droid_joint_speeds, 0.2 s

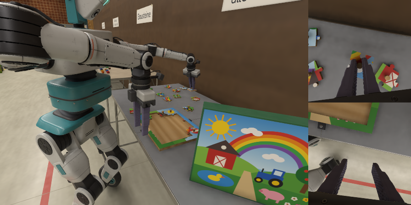R joints 104 28 -106 108 -81 77 25, 412 -90 128, 0 0 -100, 79 -62 0, 58. L joints 79 69 -87 51 76 -69 -127, 487 718 77, 13 32 -94, 92 -38 0, 12. Torso joints 323. Base. Camera 639 -542 458, -33 85 -40, 92 38 4

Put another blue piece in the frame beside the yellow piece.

[0.00, 0.00, 0.00, 0.00, 0.00, 0.00, 0.00, 0.55, 0.09, -0.03, 0.00, 0.62, -0.36, -0.67, 1.88, 1.00, 0.000, 0.000, 0.000, 0.00]
